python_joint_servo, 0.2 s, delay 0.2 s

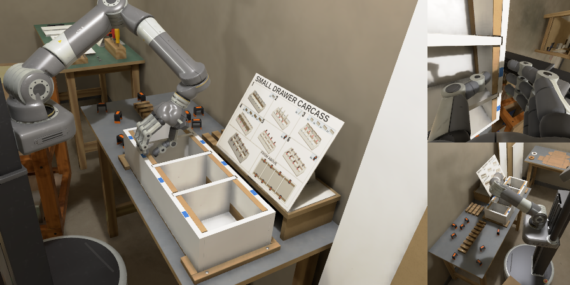R joints -5 57 -68 106 -2 95 92, 293 -320 163, -55 17 -81, -78 24 58, 32, tips 0 -29 175, 30 26 178, 0 26 178, -30 26 178. Torso joints 763. Base. Camera -378 -1221 835, 64 58 -50, 69 -72 5
arm.servo_j([-0.082, 0.995, -1.190, 1.842, -0.031, 1.658, 1.614])
arm.gripper.move(0.032)
arm.move_thumb(0.000, -0.029, 0.175)
arm.move_index(0.030, 0.026, 0.178)
arm.move_middle(0.000, 0.026, 0.178)
arm.move_ring(-0.030, 0.026, 0.178)
torso.move(0.763)
base.move(0.000, 0.000, 0.000)

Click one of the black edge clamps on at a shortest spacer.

arm.servo_j([-0.236, 0.797, -1.338, 2.018, 0.105, 1.477, 1.609])
